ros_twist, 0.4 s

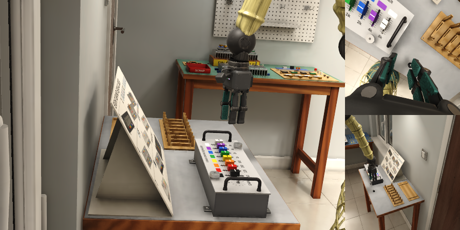R 433 -501 123, 1 0 -100, -59 -81 -1, 38. Camera 1751 53 517, -83 -48 -28, -52 85 7

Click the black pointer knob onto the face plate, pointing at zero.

twist: {linear: {x: -0.147, y: -0.026, z: -0.121}, angular: {x: -0.01, y: -0.01, z: 0.45}}
gripper: {position: 0.038}
